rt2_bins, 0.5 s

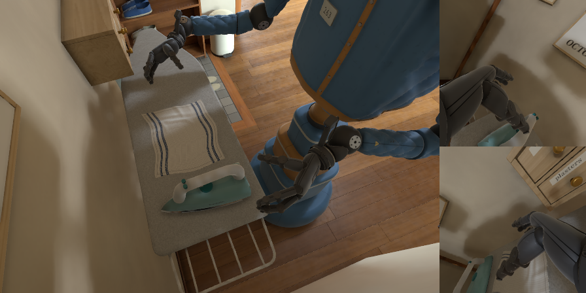R 572 -240 1057, 11 98 -16, 98 -13 -12, 96, tips 17 -13 122, 29 106 124, 6 107 125, -18 107 121. L 441 264 1095, 88 -42 -22, -42 -91 2, 96, tips 17 13 122, 29 -106 124, 6 -107 125, -18 -107 121. Camera 593 437 1606, -15 -50 -86, -94 34 -4

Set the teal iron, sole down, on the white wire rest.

0 128 128 128 128 128 128 0 128 128 128 128 128 128 128 128 128 128 128 128 155 91 129 143 185 171 57 128 114 130 127 139 129 128 136 128 130 140 128
